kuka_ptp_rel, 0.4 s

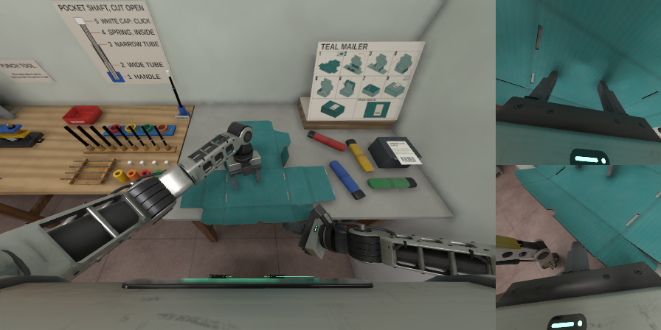R joints 18 65 -84 121 -7 -17 42, 253 -128 779, 37 62 -69, 86 -51 0, 0. L joints 40 0 -49 61 44 -98 60, 411 4 777, -28 -9 -96, 30 -95 0, 76. Torso joints 463. Base. Head 0 55. Camera 109 0 1325, 58 0 -82, 0 -100 0

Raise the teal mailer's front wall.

R: PTP_REL {A1 21.25, A2 -0.28, A3 -12.57, A4 2.26, A5 17.95, A6 -4.53, A7 -6.56}
L: PTP_REL {A1 -0.01, A2 -0.05, A3 -0.03, A4 -0.12, A5 -0.04, A6 0.10, A7 -0.03}
L: GRIP(76.1)
